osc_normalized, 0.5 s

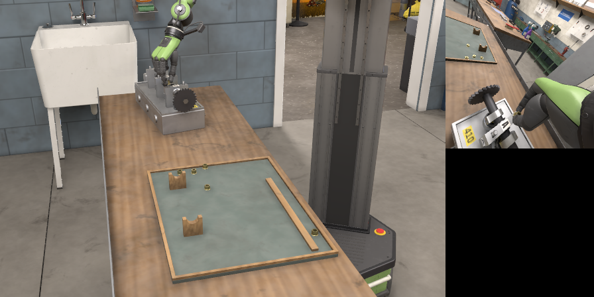R 395 -563 1025, 0 1 -100, 94 -35 -1, 1, tips 16 36 124, 16 59 126, 7 45 62, -11 43 56. Base. Camera 1933 97 1562, -86 -27 -43, -29 96 -1

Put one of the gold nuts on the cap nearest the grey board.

[0.005, 0.002, -0.013, 0.000, 0.000, 0.000, 1.00, 0.000, 0.000, 0.000, 0.000, 0.000, 0.000, 0.000, 0.000, 0.000, 0.000, 0.000, 0.000, 0.000, 0.000, 0.000]
